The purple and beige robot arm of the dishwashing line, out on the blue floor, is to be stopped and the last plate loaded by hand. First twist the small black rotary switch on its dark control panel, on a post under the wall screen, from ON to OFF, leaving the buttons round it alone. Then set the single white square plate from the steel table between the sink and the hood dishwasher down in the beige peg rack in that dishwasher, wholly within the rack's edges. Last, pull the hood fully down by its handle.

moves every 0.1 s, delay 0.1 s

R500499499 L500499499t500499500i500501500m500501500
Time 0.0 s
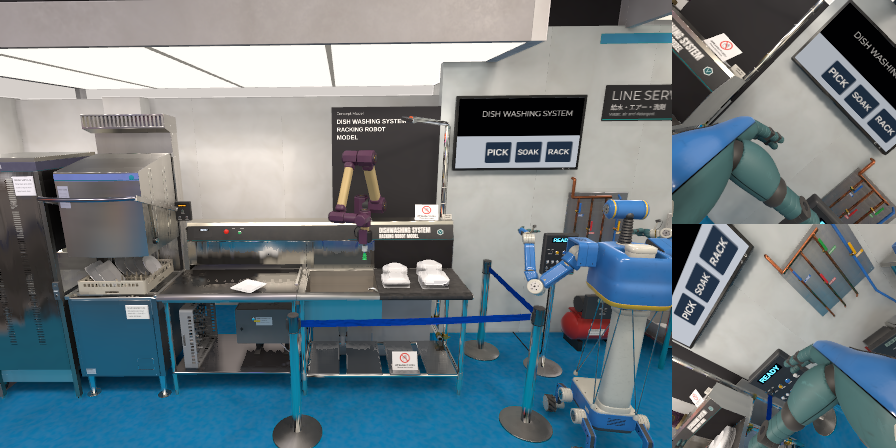C514 R998679909403505523524527593096t515488623i521606624m504606625e999730816 L842679927583500556556500417096t515512623i521394624m504394625e815750833

L510503502499498507500t500489501i500512501m500512500
L526509508497494517500i500513501
L537513513497493525500t500485501i500513501m500512500
L540515514498494527500t500487500i500511500m500512500
L539517515500496528500t500495500i500503500m500502500
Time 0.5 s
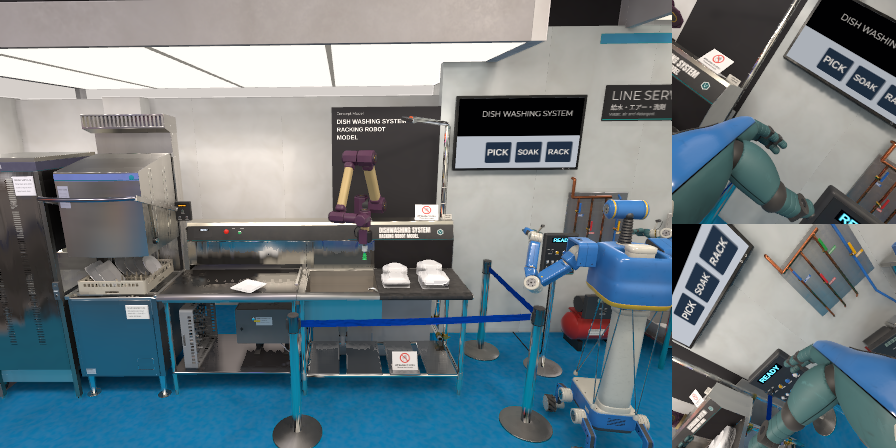C514 R998679909403505523524527593096t515488623i521606624m504606625e999730816 L854684931576523561560513421075t515498624i521409626m504407625e812746836

L538518514502497528500t500483500i500511500m500506500
L537519514504499527500t500496500i500502500m500501500
L536520514506500527500t501483499i500510500m500507500
L535521514507501527500t500505500i500498500m500503500
L535522513509501527500
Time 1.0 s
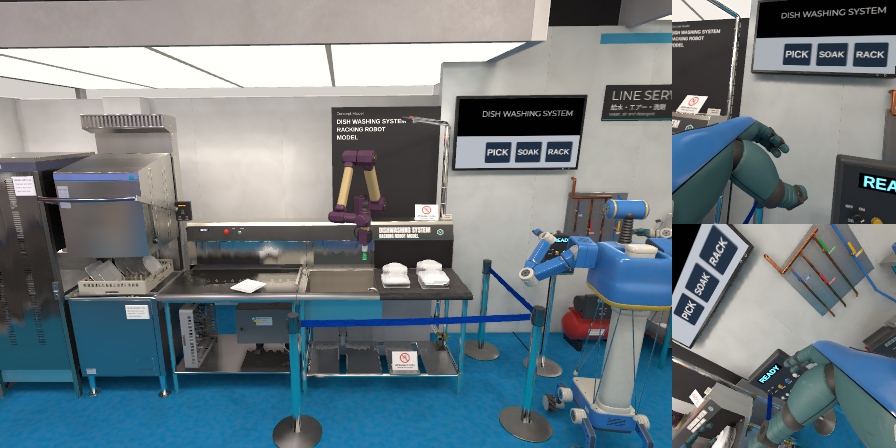C514 R998679909403505523524527593096t515488623i521606624m504606625e999730816 L873696940554552566548546425050t516483624i521419626m504415625e809737848

L533523513510502526500e507498517
L531523513512503525500e508501514
R499498498 L530524512514503525500e511506511
L529525511515502524500e514511509
L527523511515502522500
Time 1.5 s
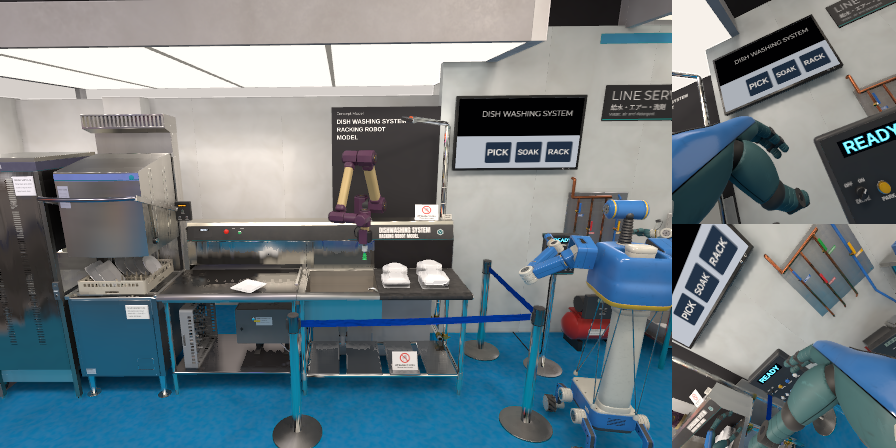C514 R998679909403505523524527593096t515488623i521606624m504606625e999730816 L889710948529557577516577438060t515491625i521416626m504416625e813737856

L526524511516502522500
L526525511517502523500
L524524510518501522500
L523525510519501521500e519517499
L522525510519500520500e520516499
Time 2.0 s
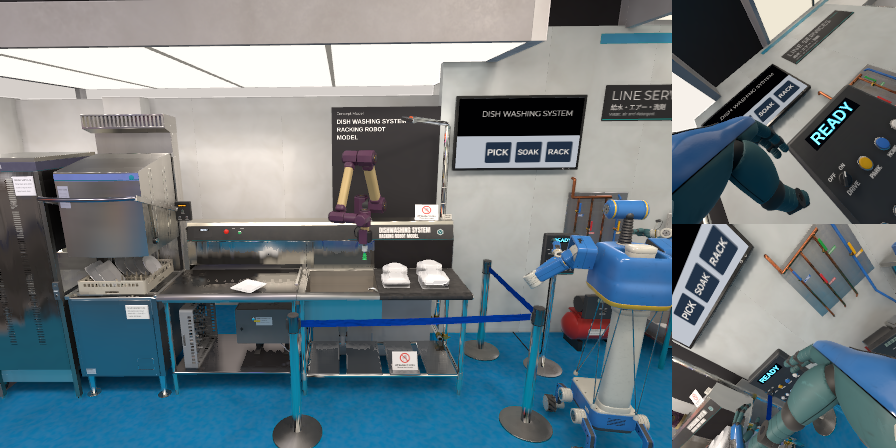C514 R998679909403505523524527593096t515488623i521606624m504606625e999729816 L902722955510539592479591464060t515491625i521416626m504416625e822746858

L521525510520500520500e521514501
L520525509520499519500e520511504
L518523508518499517500
L513516506515499513500
L508510504511500509500
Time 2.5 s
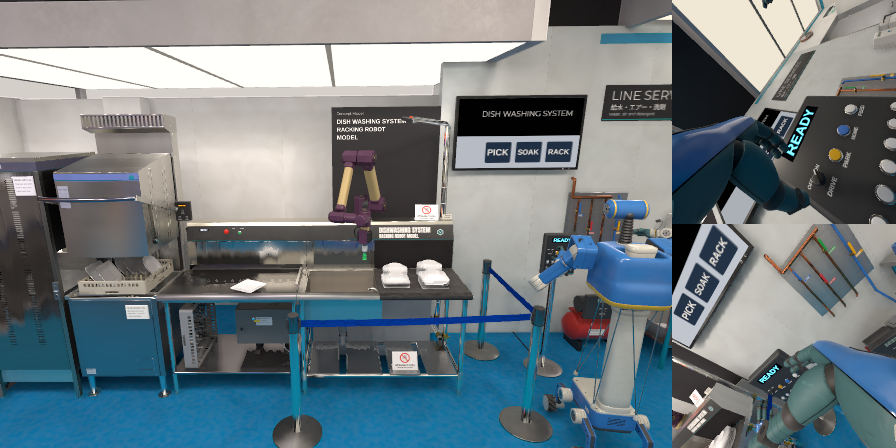C514 R998679909403505523524527593096t515488623i521606624m504606625e999729816 L913735961501508600449586493060t515491625i521416626m504416625e832752860

L504504502506500505500
L501500501503500502500
L500499499
hold
hold
hold
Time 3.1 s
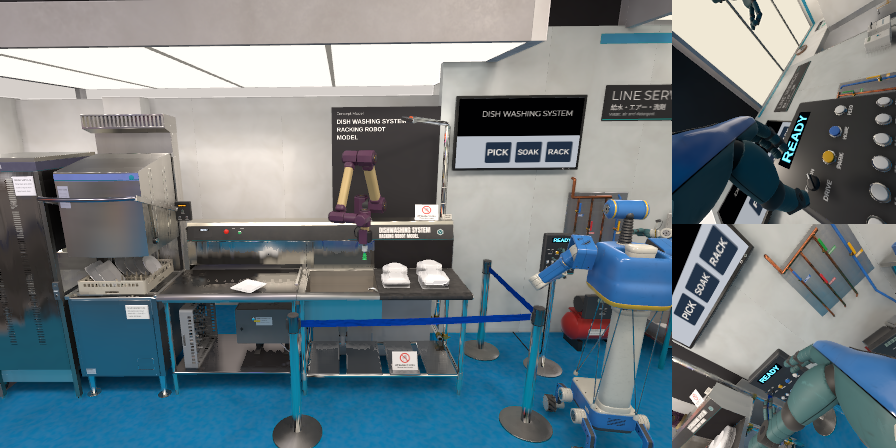C514 R998679908403505523523527593096t515488623i521606624m504606625e999729816 L915737962501500600443582500060t515491625i521416626m504416625e834751863

hold
hold
L498498499
L498497498
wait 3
L499500509500500501500t500496500i500504500m500505500
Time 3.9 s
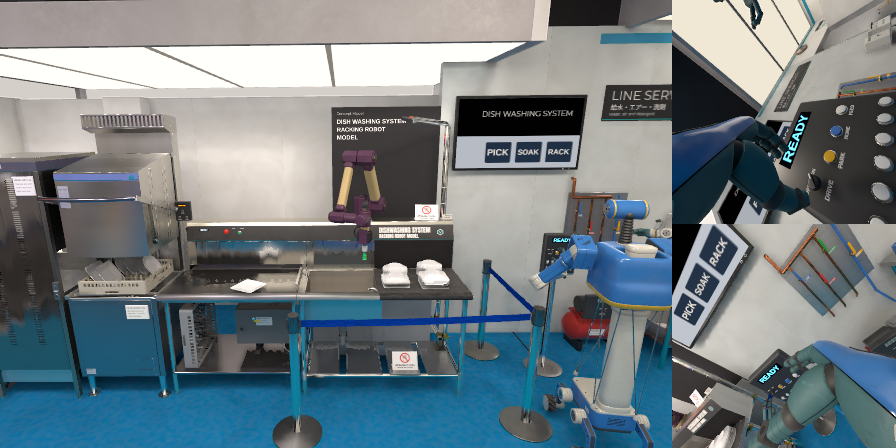C514 R998679908403505523523527593096t515488623i521606624m504606625e999729816 L915737962501500600443582500060t515491625i521416626m504416625e833751863

L499501519500500502500
L500502523500500502500m500505500
L500502521500500502500t500496500i500505500m500505500
L500500519i500505500m500505500
L499499517500500501500t500496500i500506500m500505500
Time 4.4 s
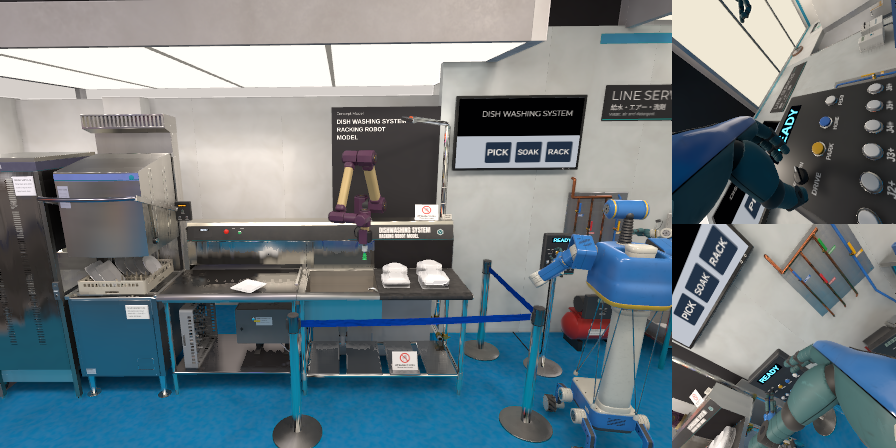C514 R998679909403505523524527593096t515488623i521606624m504606625e999729816 L915738972500500600440580501049t515486625i521421626m504422625e836749868

L499499513t500496500i500506500m500505500
L499499510t500496500i500506500m500505500
L499498506t500495500i500507500m500505500
L499498502t500495500i500507500m500505500
Lt500495500i500507500m500505500
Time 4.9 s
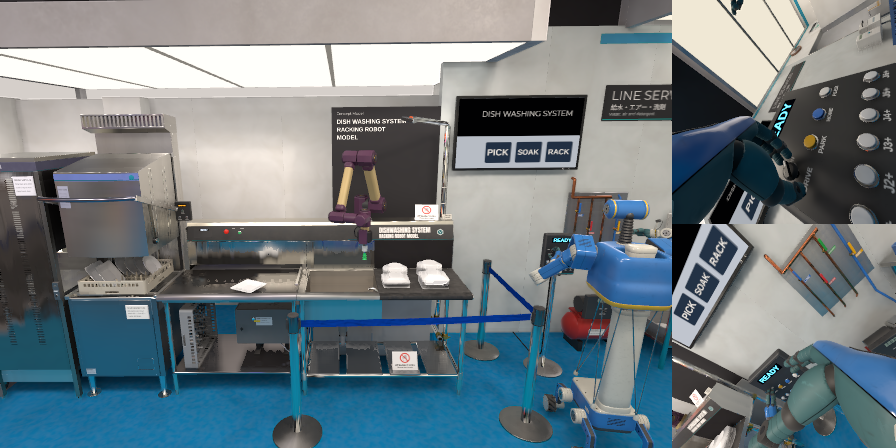C514 R998679909403505523523527593096t515488623i521606624m504606625e999729816 L915738978501500600440580501035t515480625i521431626m504430625e838747873

L499499499t500495500i500507500m500505500
L499499499500500499500t500494500i500507500m500505500
Lt500494500i500507500m500505500
Lt500494500i500502500m500506500
Lt499497500i500501499m500506500
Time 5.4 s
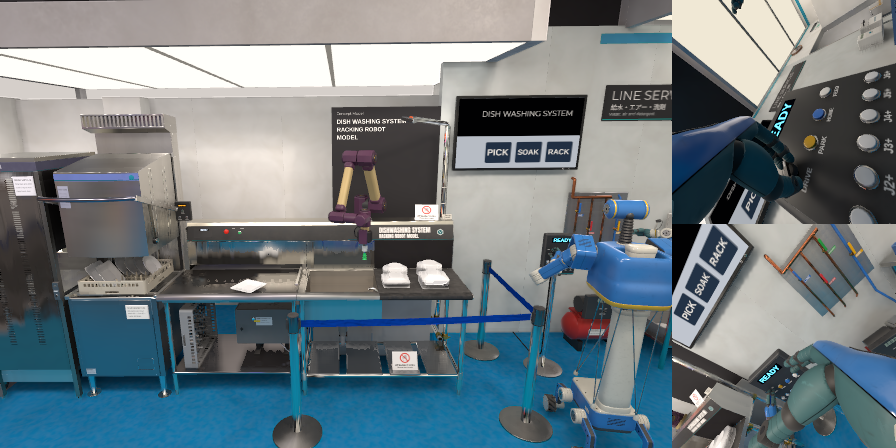C514 R998679908403505523523527593096t515488623i521606624m504606625e999729816 L915738978501500600440580501020t516473625i521439627m504437626e839747873

L498499500500500499500i500503499m500501500
Lt500488497i499512497m500503498
Lt502478493i499518494m500506496
L498499500500500499500t503470488i498523491m500510495
L498499499500500496500
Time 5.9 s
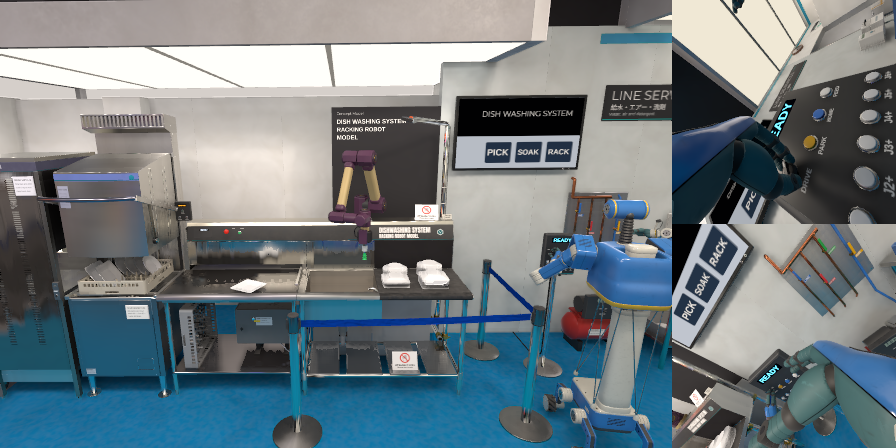C514 R998679908403505523523527593096t515488623i521606624m504606625e999729816 L915738978501500600441581501015t516471625i521441626m504440625e839747873

L497498499500499491500t502471489i500522491m501510496
L496497499500499484500t501473489i504523491
L496497499500500479500i502523490
L497498500500500476500t501472489i497519492
L497498500500499475500
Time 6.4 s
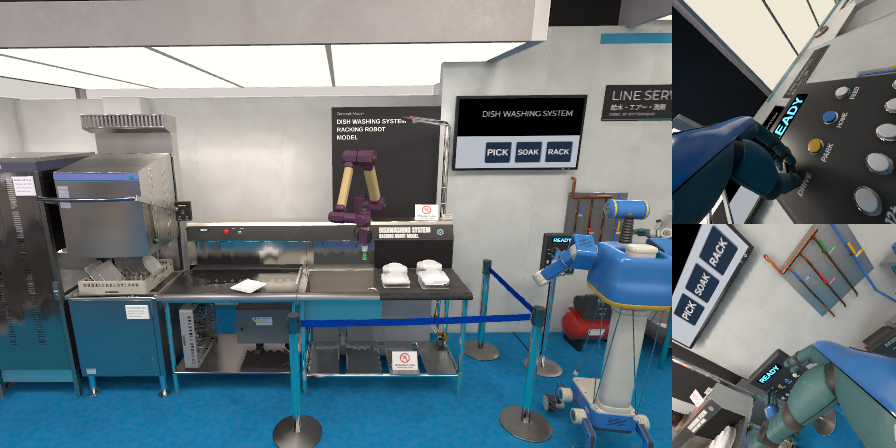C514 R998679908403505523523527593096t515488623i521606624m504606625e999729816 L915738978501500600462593501012t515469624i523445625m505439625e843749873

L497497500499499475500
L495498500499499475500
L494498500500499475500
L494499500500499476500
L494499500499499476500
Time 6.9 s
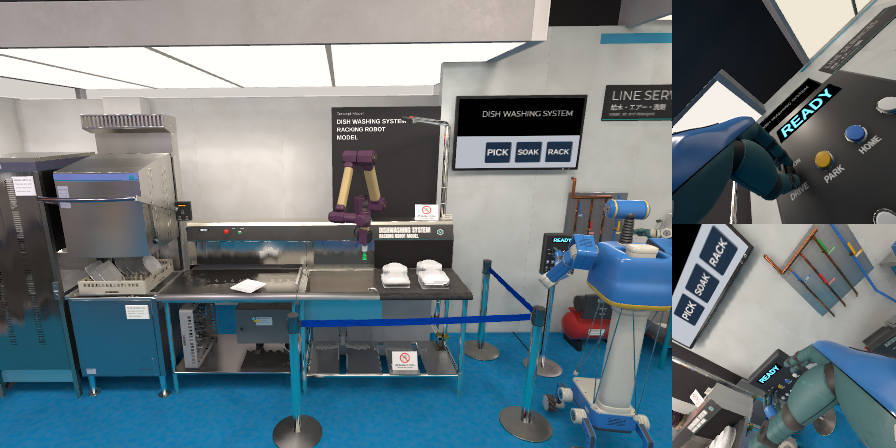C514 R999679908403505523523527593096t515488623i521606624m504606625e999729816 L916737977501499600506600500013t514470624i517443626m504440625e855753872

L495499500499500475500
L495500500499500475500
L495500500499499475500
L495501500499499475500
L496501500499499476500
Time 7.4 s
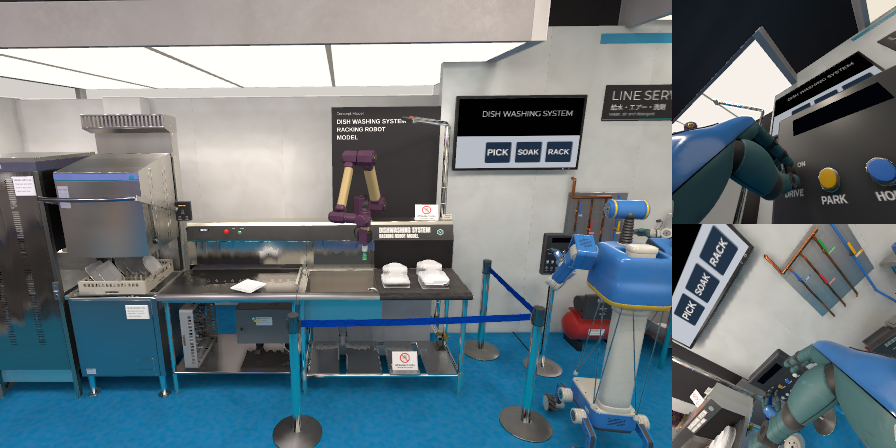C514 R998679908403505523523527593096t515488623i521606624m504606625e999729816 L916737977501500600548588500013t514469624i517443626m504440625e866756872

L496501500499499476500e517498503
L496501500499500475500e514496505
L496502500499500475500
L497502500499500476500
L497502500499499481500
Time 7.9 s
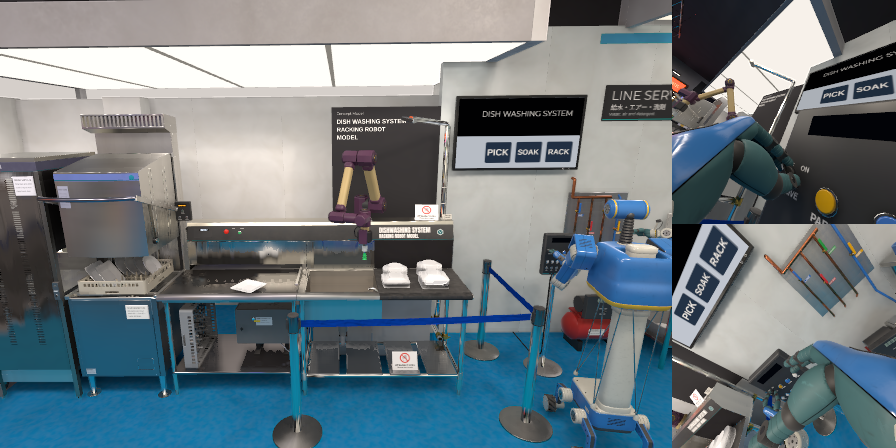C514 R998679908403505523523527593096t515488623i521606624m504606625e999729816 L915736977501499600581559500013t514469624i517443626m504440625e875755872

L498502500499499486500
L498503500499500492500
hold
Lt507472489m500512495
hold
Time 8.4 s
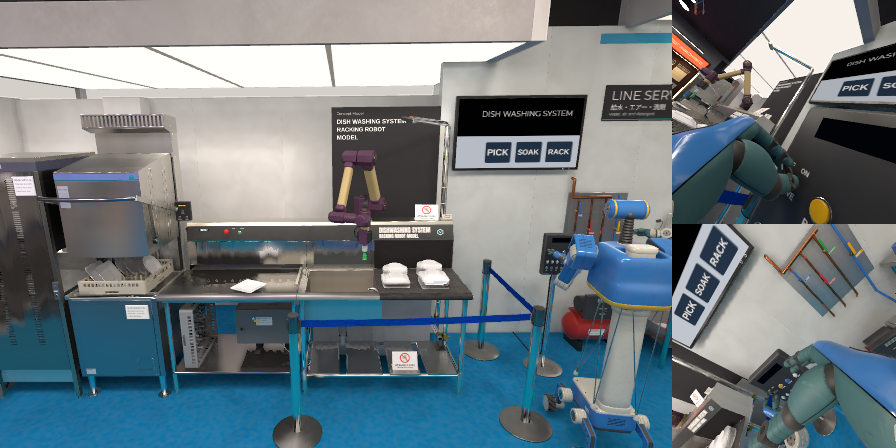C514 R998679908403505523523527593096t515488623i521606624m504606625e999729816 L915736977501499600590544500012t512469624i517444626m504439625e879755872

Lt504479492i502516493m500509496
Lt500493498i501505498m501503499
Lt499502500i500499500m501499500
Lt499504500i499497500m501497500
Lt499506500i499495500m500495500
Lt500510500i500486499m500491499
L497502500t501505501i501485499m500491500
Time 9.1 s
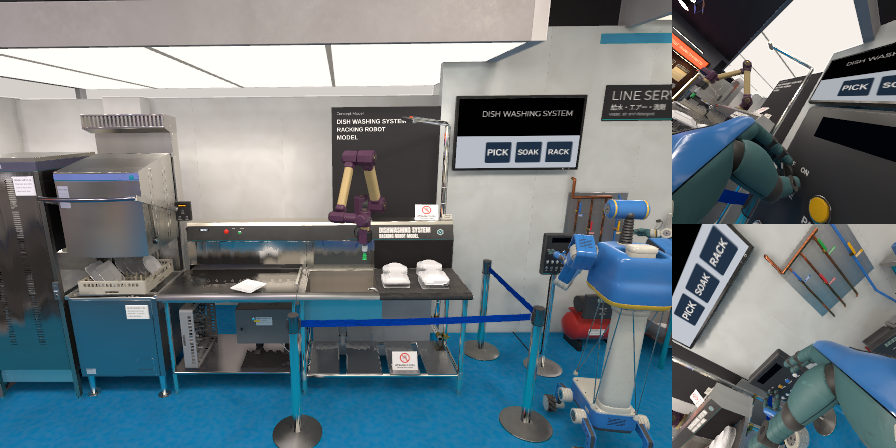C514 R998679908403505523523527593096t515488623i521606624m504606625e999729816 L915736978501499600590544500021t513473624i518440626m504435626e879755872

Li502487499m500496500
L498498497t502499500i503498500m500501500
L499498484t501498500i502503501e494505494
L500498472499501501500e485508491
L504497469495504506500e475508491
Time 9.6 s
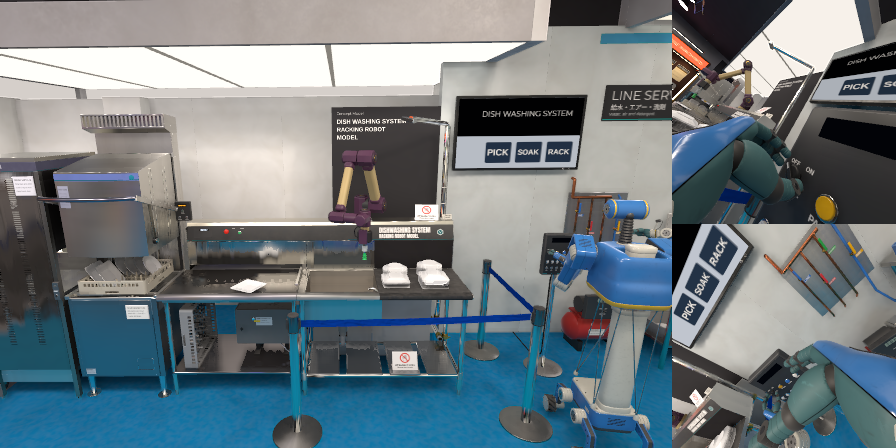C514 R998679909403505523523527593096t515488623i521606624m504606625e999729816 L915737974501500600590544499032t515476624i521429626m504430625e878756870

L509496473491509513500e472507492
L512497481488512517500e474505493
L515496488486513519500e478501496
L517496491486514521500
L517496491486514521500
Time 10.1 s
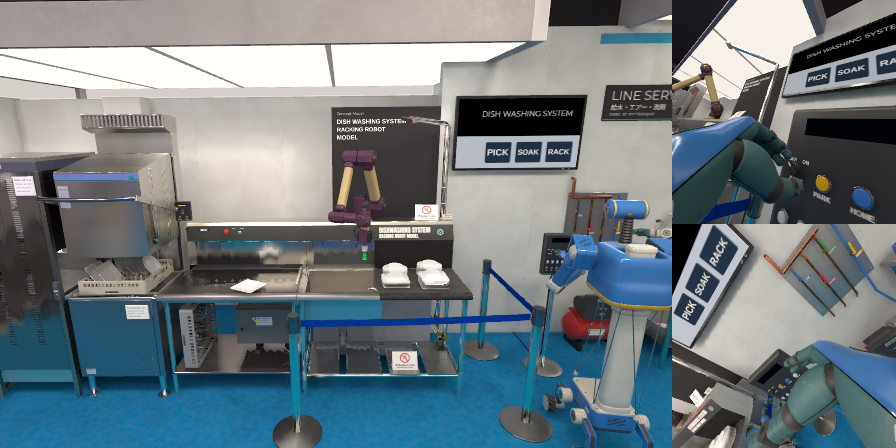C514 R998679908403505523523527593096t515488623i521606624m504606625e999729816 L922737963516523596572564473030t515476625i521430626m504430625e865760866

R499499499 L516496491486514520500
L517495492485514520500e486491512
L517495493485514520500e488487517
L518495492485515521500e491484520
L518496492486515521500e494481522
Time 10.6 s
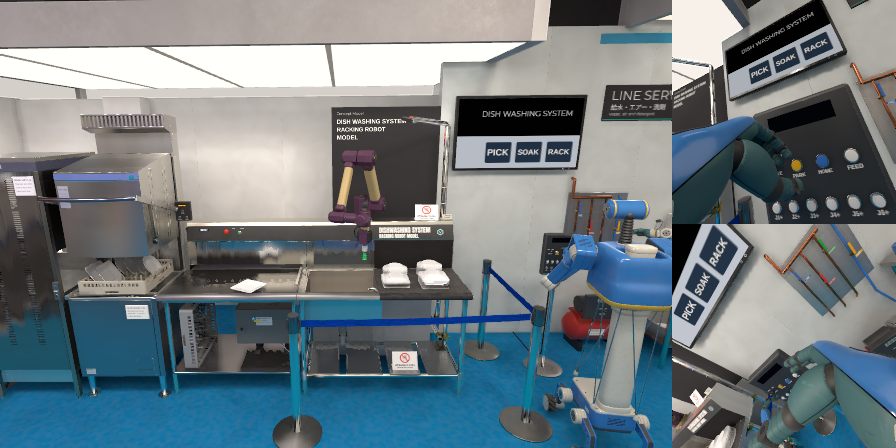C514 R998679908403505523523527593096t515488623i521606624m504606625e999730816 L932736959525555580535572440030t515476625i521430626m504430625e857756870

L518496492486514521500e498479525
L518496492485514520500e502477527
L517497493485513519500e506476527
L515497494488511517500
L511497495491509513500
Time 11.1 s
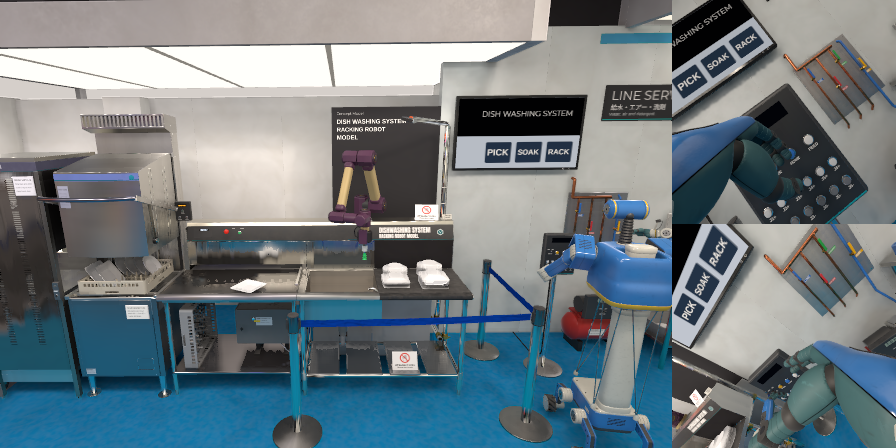C514 R998679909403505523523527593096t515488623i521606624m504606625e999730816 L942736954516581556492558419030t515476625i521430626m504430625e856745883

L506498496494506508500
L502498498497503504500
hold
L499498499
hold
hold
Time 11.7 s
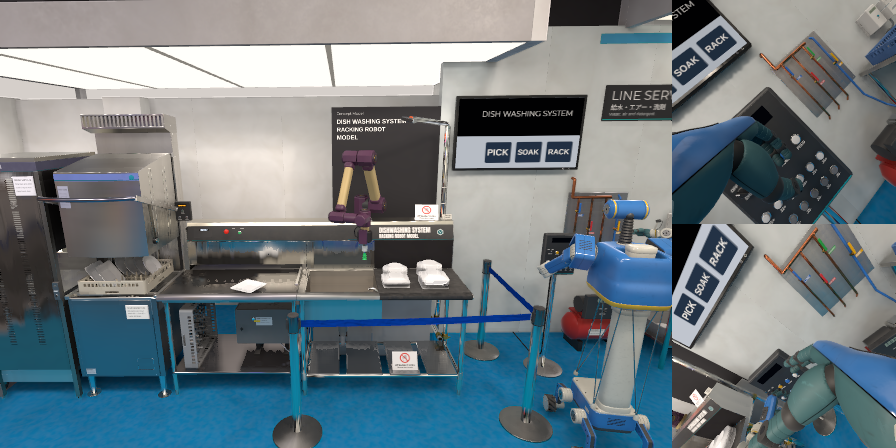C514 R998679908403505523523527593096t515488623i521606624m504606625e999729816 L944736953511586549480550416030t515476625i521430626m504430625e859739888

B499496500
B497484500
B494470500
B492464500
L511498495500500501500 B493469500
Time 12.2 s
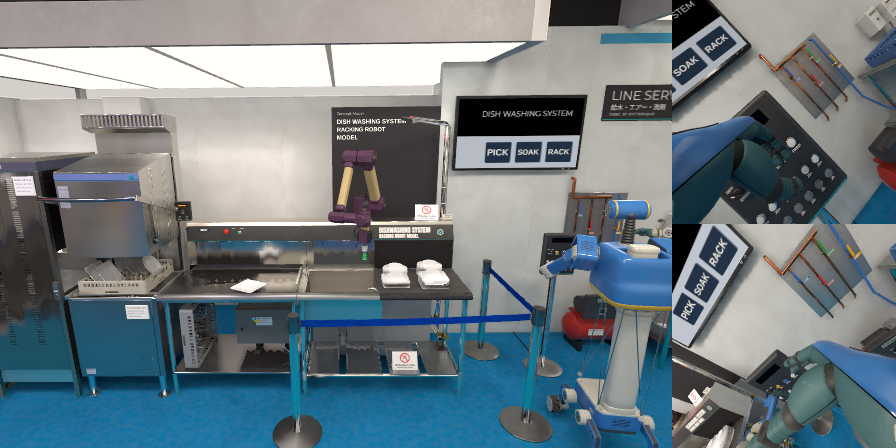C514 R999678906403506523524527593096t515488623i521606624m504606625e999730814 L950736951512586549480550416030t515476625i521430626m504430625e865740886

B496483500
B494497500
B485503500
B472503500
L491495495 B460502500
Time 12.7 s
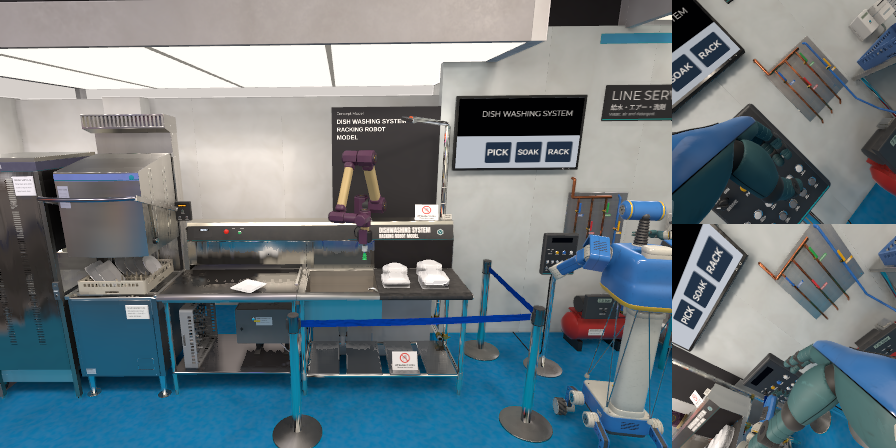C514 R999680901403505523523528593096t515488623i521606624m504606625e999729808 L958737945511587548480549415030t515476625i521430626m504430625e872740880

B450500500
B443498500
B439498500
B435499500
B435500500
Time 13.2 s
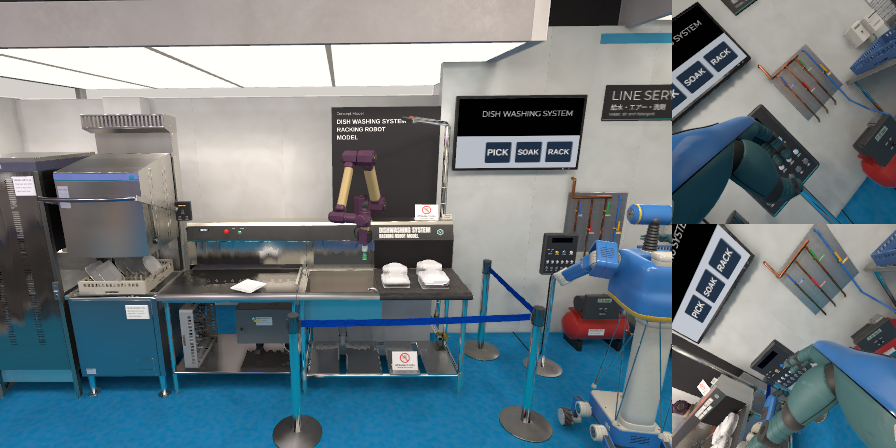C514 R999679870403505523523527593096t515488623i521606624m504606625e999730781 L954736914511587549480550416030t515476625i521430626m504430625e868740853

B438501501
B444501501
B451500500
B460500500
B471500500
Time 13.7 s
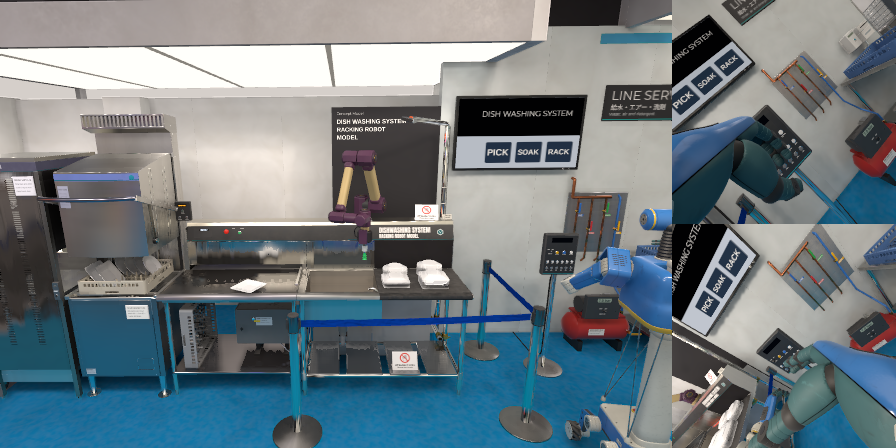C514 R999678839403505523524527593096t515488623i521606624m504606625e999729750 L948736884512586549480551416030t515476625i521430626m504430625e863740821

B483500500
B493501502
B490508511
B478518524
B466525535
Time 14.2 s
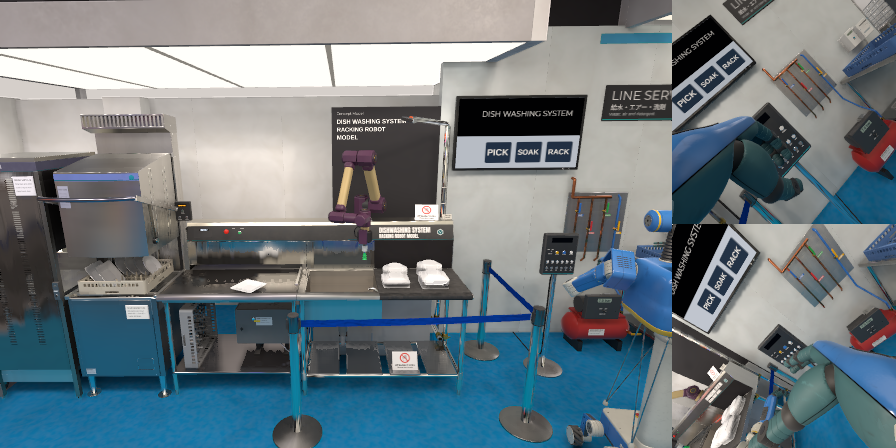C514 R998680835402504521521528594096t515488623i521606624m504606625e999729742 L943737878510587549482550415030t515476625i521430626m504430625e859739811

B461529540
B464527539
B473520529
B486510516
L512503506 B496503505
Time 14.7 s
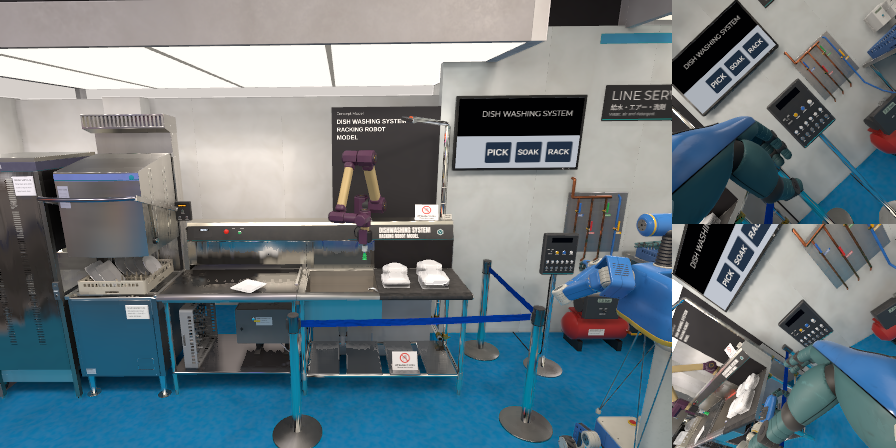C514 R962677823401506508510527596096t515488623i521606624m504606625e999729742 L903735860505586551494551414030t515476625i521430626m504430625e832740785

B501502500
B500507499
B500512499
B499517500
B499522500
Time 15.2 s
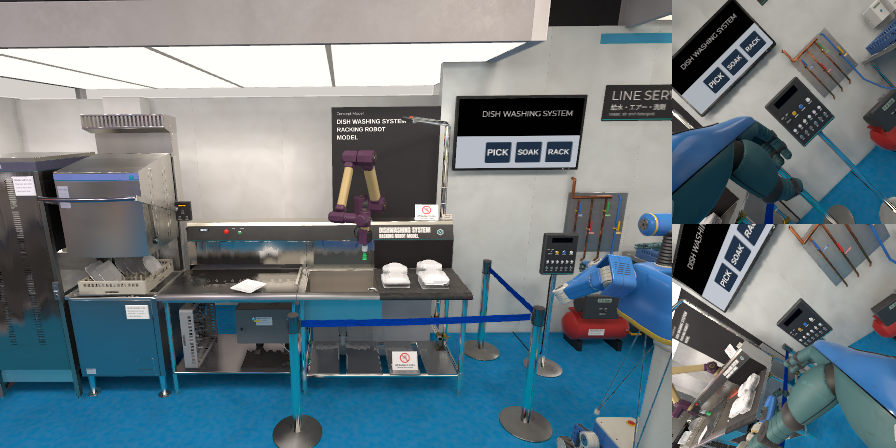C514 R965679826400504508509528596096t515488623i521606624m504606625e999730742 L905736861503587550493550414030t515476625i521430626m504430625e829740784

B498525500
B498528500
B498531500
B498534500
B498537500
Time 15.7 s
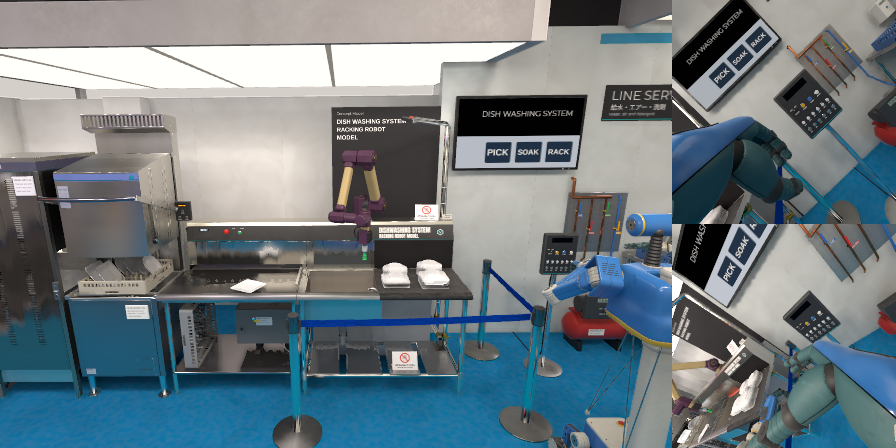C514 R948679825400505508509527596096t515488623i521606624m504606625e999729742 L888736860504587550493550414030t515476625i521430626m504430625e814740783

B498541500
B498545499
B497548500
B497551500
B497553500
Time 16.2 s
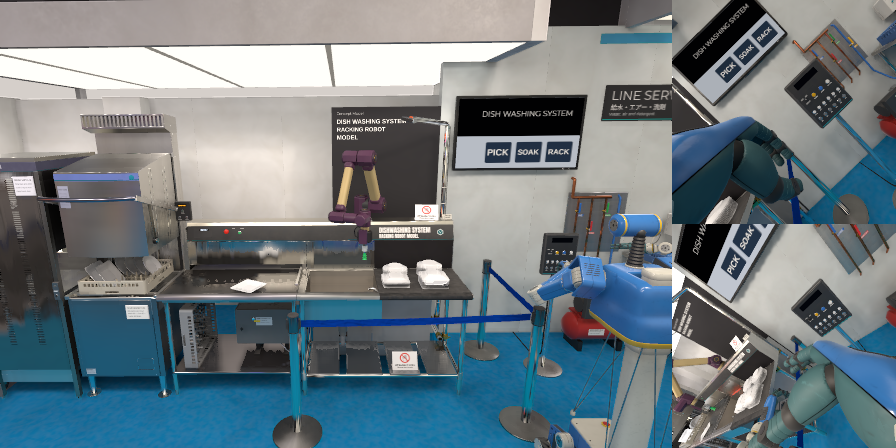C514 R924679823400505508509527596096t515488623i521606624m504606625e993729740 L864736859504587550493550414030t515476625i521430626m504430625e792740782

B497557500
B496559500
B496562500
B496564500
B497566500
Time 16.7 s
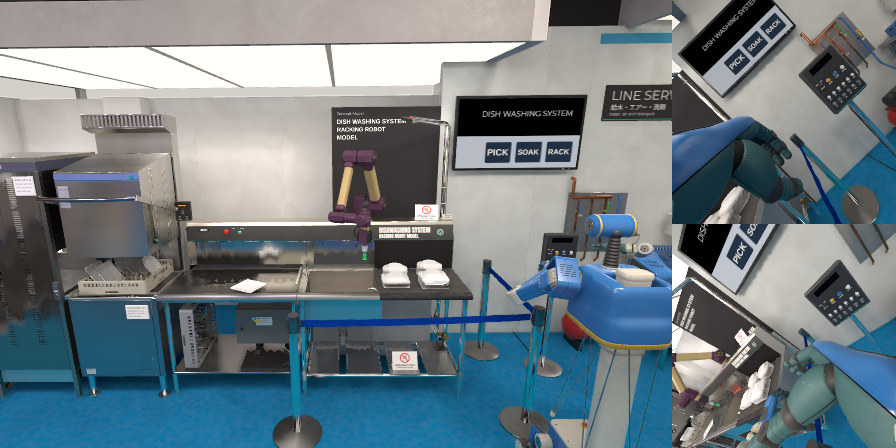C514 R892679821400505508509527596096t515488623i521606624m504606625e962729738 L833736857504587550493550414030t515476625i521430626m504430625e761740780

B497567500
B496569500
B495571500
B496573500
B496574500
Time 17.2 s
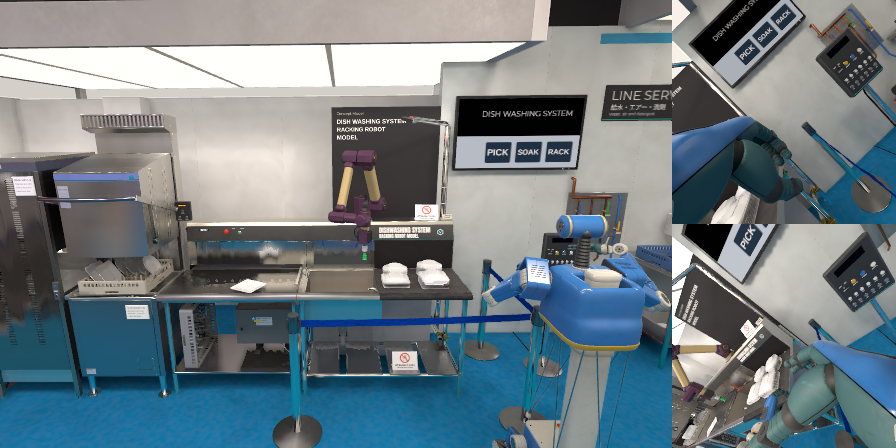C514 R855679819400505508509527596096t515488623i521606624m504606625e925729736 L795736855504587550493550414030t515476625i521430626m504430625e724740778

B496575500
B495576500
B495577500
B496576500
B496576499
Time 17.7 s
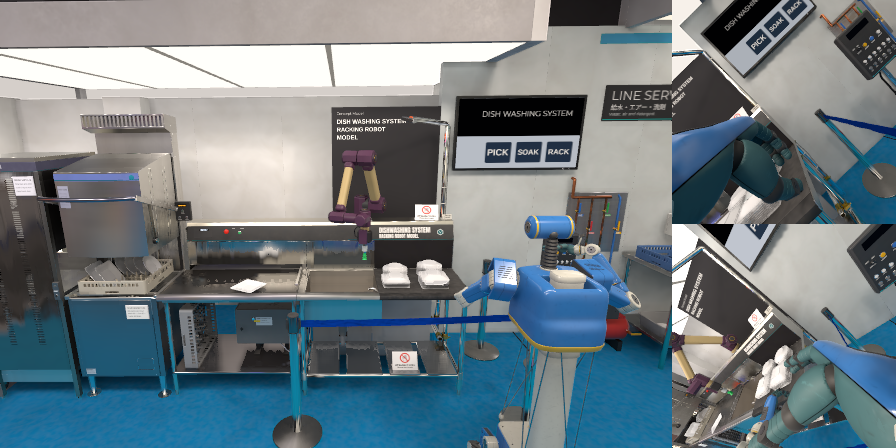C514 R814679817400505508509527596096t515488623i521606624m504606625e884729734 L754736853504587550493550414030t515476625i521430626m504430625e683740775

B496575499
B495576500
B496577500
B496575500
B496574500
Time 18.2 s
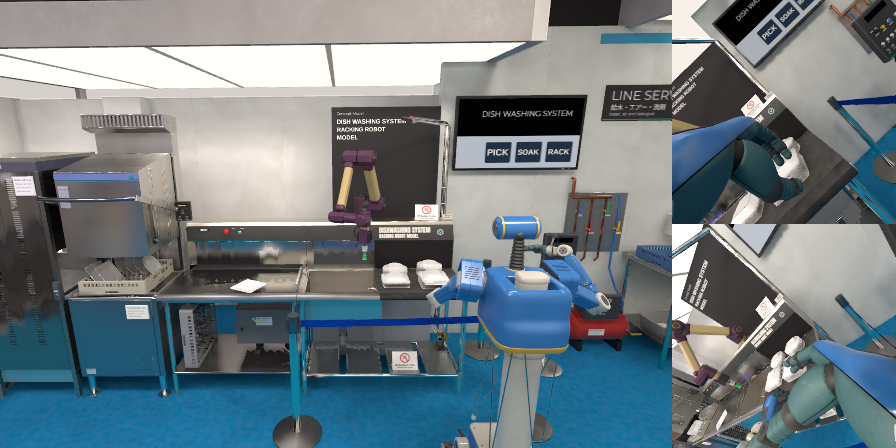C514 R773679814400505508509527596096t515488623i521606624m504606625e842729731 L713736850504587550493550414030t515476625i521430626m504430625e642740773

B495573500
B496571500
B496571500
B496570500
B496567500
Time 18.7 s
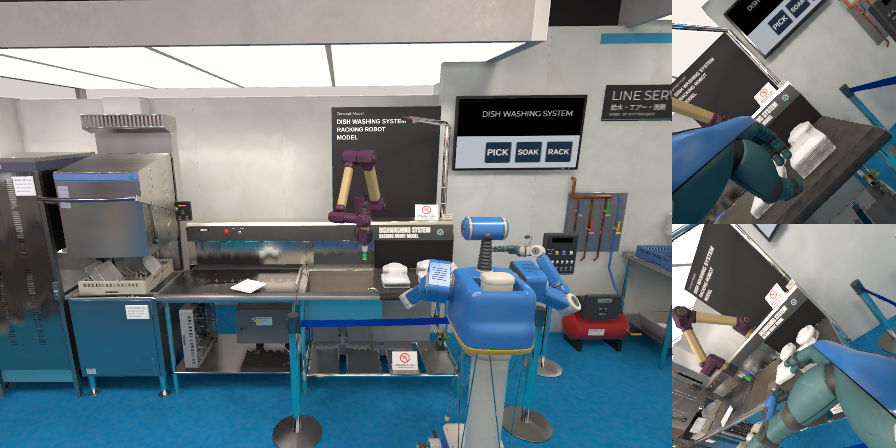C514 R734679812400505508509527596096t515488623i521606624m504606625e803730729 L674736848504587550493550414030t515476625i521430626m504430625e602740771

B496565500
B496563500
B497560500
B497559500
B497556500
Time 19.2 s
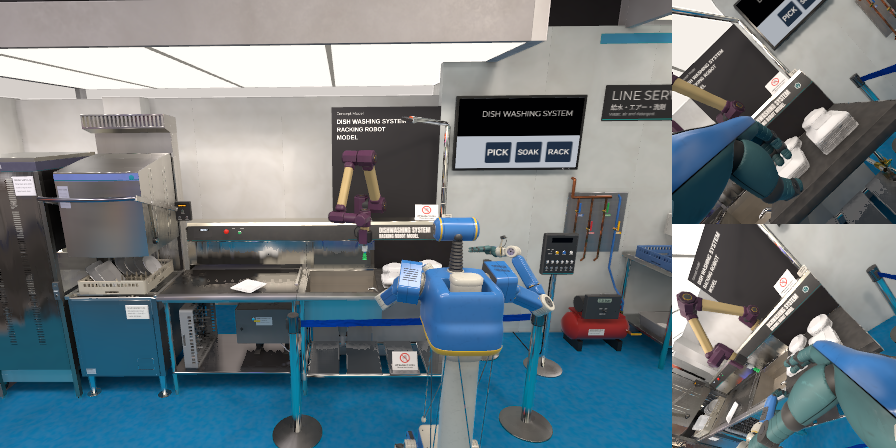C514 R699679810400505508509527596096t515488623i521606624m504606625e768730727 L639736846504586550493550414030t515476625i521430626m504430625e568740769

B497553500
B497549500
B497547500
B497543500
B497541500
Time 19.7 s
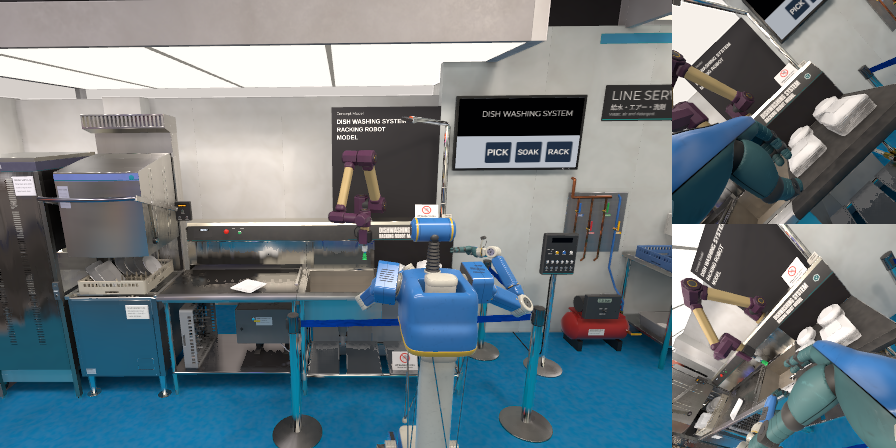C514 R671679809400505508509527596096t515488623i521606624m504606625e740730726 L611736845504587550493550414030t515476625i521430626m504430625e539740768

B498537500
B498534500
B498529500
B499526500
B499523500
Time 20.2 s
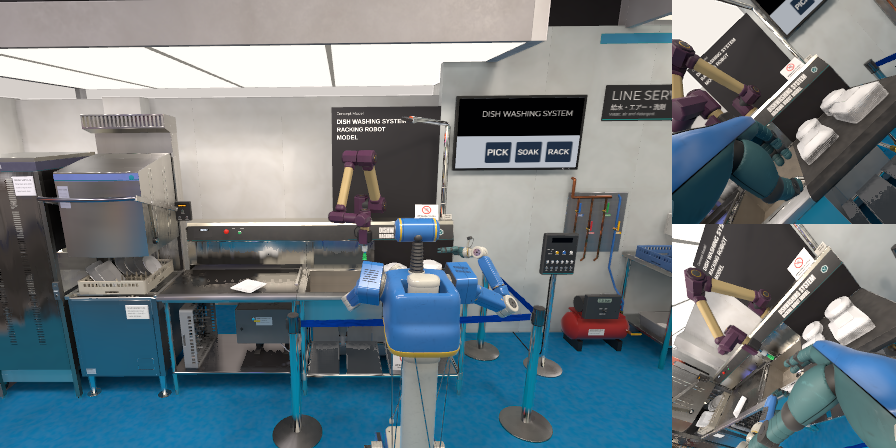C514 R652679808400505508509527596096t515488623i521606624m504606625e720730724 L593736844504587550493550414030t515476625i521430626m504430625e520740767

B499519500
B499515500
B499511500
B500507500
hold
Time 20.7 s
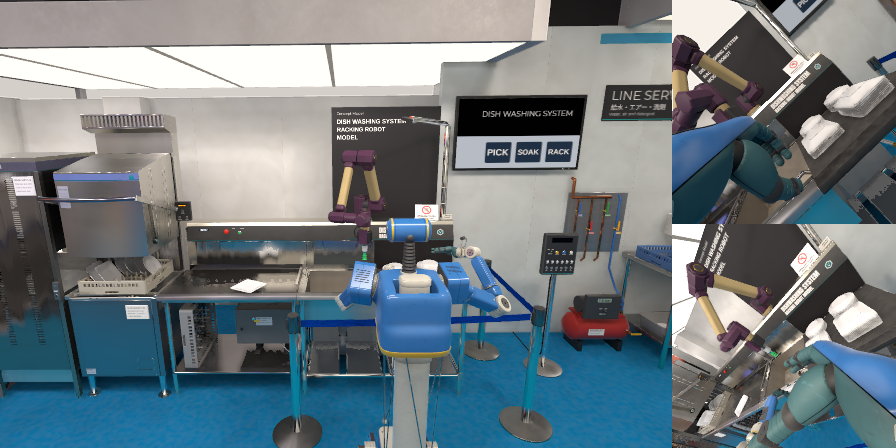C514 R644679807400505508509527596096t515488623i521606624m504606625e711730724 L584736843504587550493550414030t515476625i521430626m504430625e510740766

hold
hold
hold
hold
hold
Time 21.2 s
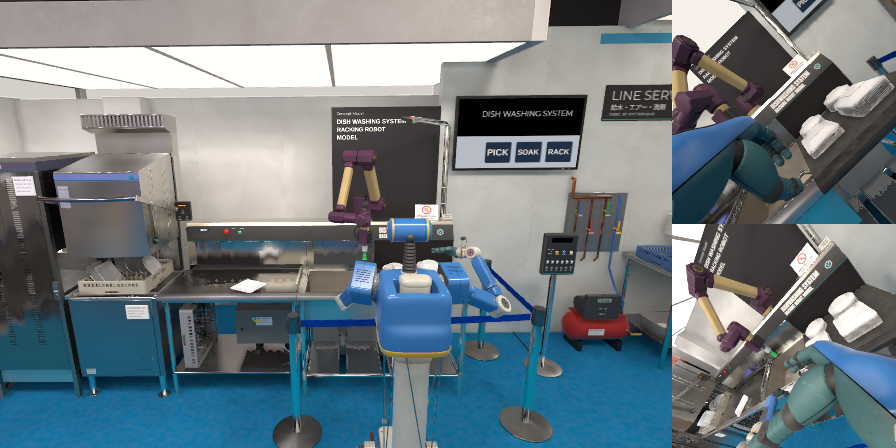C514 R645679808400505508509527596096t515488623i521606624m504606625e710730724 L585736843504587550493550414030t515476625i521430626m504430625e509740766

hold
hold
hold
hold
B500501500
B500504500
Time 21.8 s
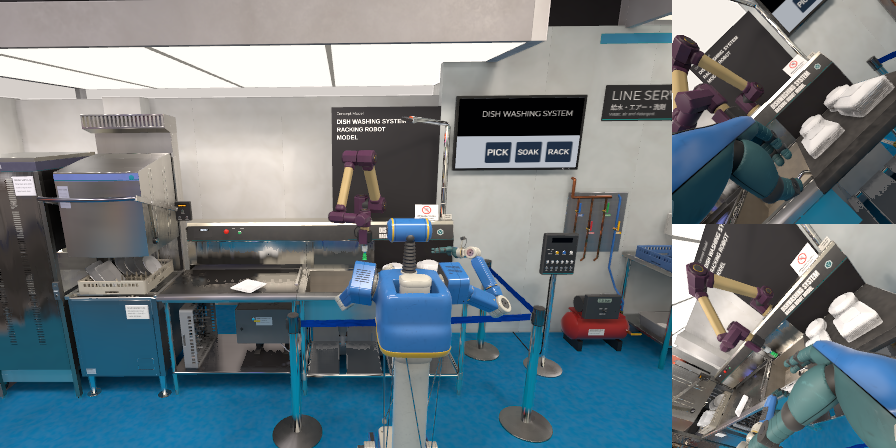C514 R644679807400505508509527596096t515488623i521606624m504606625e710730724 L584736843504587550493550414030t515476625i521430626m504430625e509740766

B499509500
B499515500
B499521500
B498527500
B497532500
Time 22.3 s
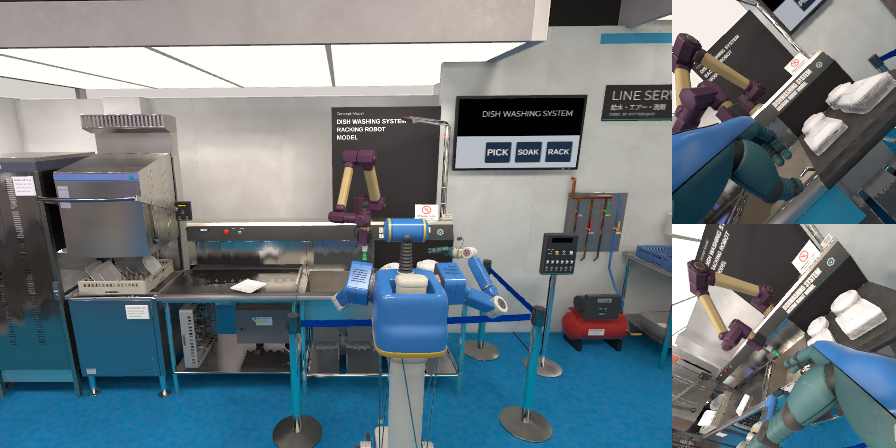C514 R638679807400505508509527596096t515488623i521606624m504606625e704729724 L578736843504587550493550414030t515476625i521430626m504430625e503740766

B497536500
B498541501
B497545501
B497550500
B496554500
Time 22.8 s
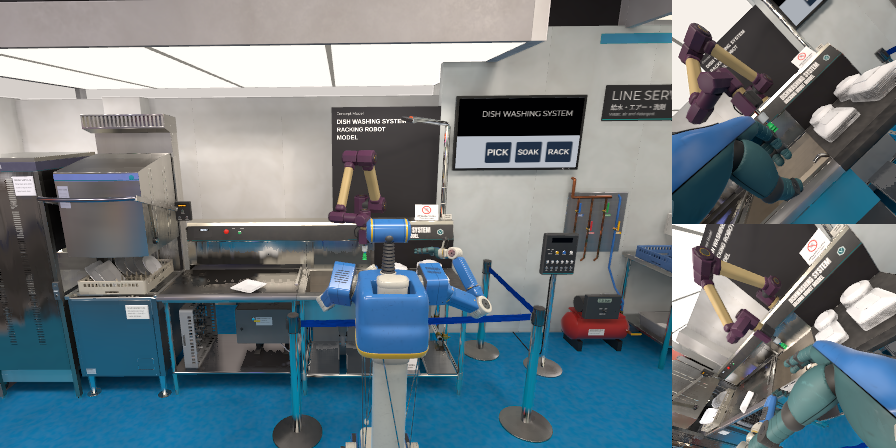C514 R615679806400505508509527596096t515488623i521606624m504606625e684729723 L555736841504587550493550414030t515476625i521430626m504430625e482740764

B496558500
B496560501
B496564501
B495567500
B495569500
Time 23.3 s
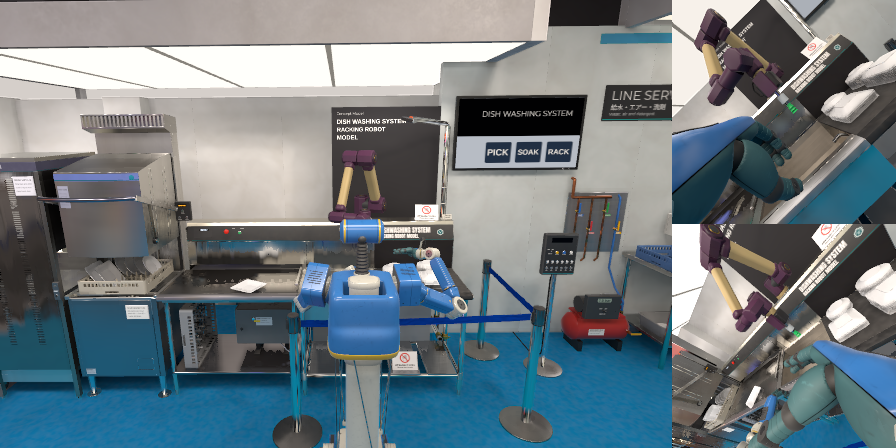C514 R582679804400505508509527596096t515488623i521606624m504606625e652729721 L522736839504587550493550414030t515476625i521430626m504430625e450740762

B495570501
B495572501
B495572500
B495573500
B495575501
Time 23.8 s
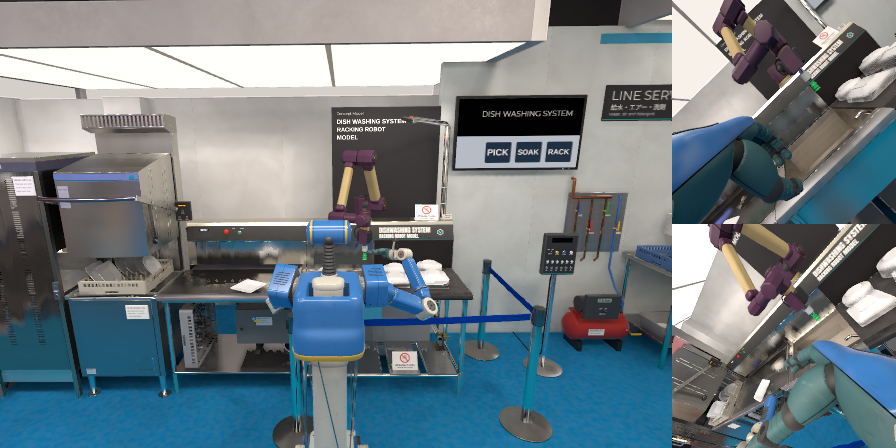C514 R543679801400505508509527596096t515488623i521606624m504606625e613729718 L483736836504587550493550414030t515476625i521430626m504430625e412740759

B495575501
B495574500
B495573500
B495572501
B495569501
